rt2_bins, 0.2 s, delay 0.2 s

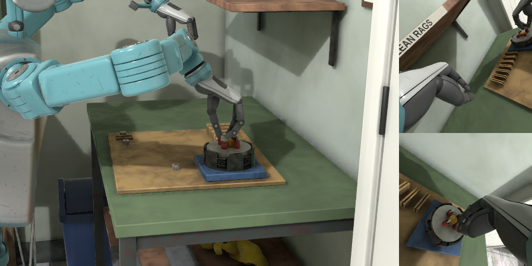R 546 -311 114, 0 1 -100, 86 -51 -1, 7, tips 15 36 125, 24 58 126, 6 58 125. L 640 114 235, 13 -11 -98, -74 65 -18, 1, tips 16 -35 124, 16 -59 125, 7 -43 74. Base. Camera -153 -1614 561, 42 86 -29, 90 -44 1

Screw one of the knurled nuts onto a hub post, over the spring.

0 128 128 128 127 127 50 255 128 128 128 128 128 128 128 128 128 128 128 128 128 128 128 251 128 128 128 128 128 128 128 128 128 128 128 128
